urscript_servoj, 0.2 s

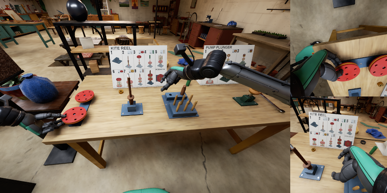R joints 81 64 -65 121 62 -59 80, 544 -130 974, 9 53 -84, 99 -17 0, 33, tips 15 14 124, 15 80 126, 7 43 74, -10 40 66, -21 40 59. L joints 30 90 -38 99 -63 55 -63, 487 372 828, 47 -81 -36, 20 -30 93, 8, tips 16 -35 123, 24 -57 124, 7 -57 124, -10 -41 57, -22 -41 52. Torso joints 196. Base. Head -5 32. Camera 170 -8 1248, 73 -7 -68, -9 -100 2
servoj([1.4133, 1.1217, -1.1280, 2.1095, 1.0835, -1.0323, 1.3936]) # right
rq_move(169) # right
set_thumb([0.015, 0.014, 0.124]) # right
set_index([0.015, 0.080, 0.126]) # right
set_middle([0.007, 0.043, 0.074]) # right
set_ring([-0.010, 0.040, 0.066]) # right
set_little([-0.021, 0.040, 0.059]) # right
servoj([0.5305, 1.5699, -0.6640, 1.7335, -1.0991, 0.9543, -1.1035]) # left
rq_move(235) # left
set_thumb([0.016, -0.035, 0.123]) # left
set_index([0.024, -0.057, 0.124]) # left
set_middle([0.007, -0.057, 0.124]) # left
set_ring([-0.010, -0.041, 0.057]) # left
set_little([-0.022, -0.041, 0.052]) # left
set_torso([0.196])
set_base([0.000, 0.000, 0.0000])
set_head([-0.0869, 0.5602])

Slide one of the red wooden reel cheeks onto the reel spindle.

set_middle([0.007, 0.044, 0.074]) # right
set_little([-0.022, 0.040, 0.058]) # right
servoj([0.5049, 1.6060, -0.6983, 1.7033, -0.8706, 0.8887, -1.2927]) # left
rq_move(255) # left
set_thumb([0.017, -0.049, 0.118]) # left
set_index([0.022, -0.051, 0.122]) # left
set_middle([0.006, -0.051, 0.121]) # left
set_little([-0.022, -0.042, 0.051]) # left
set_base([0.000, 0.000, 0.0005])
set_head([-0.0842, 0.5581])
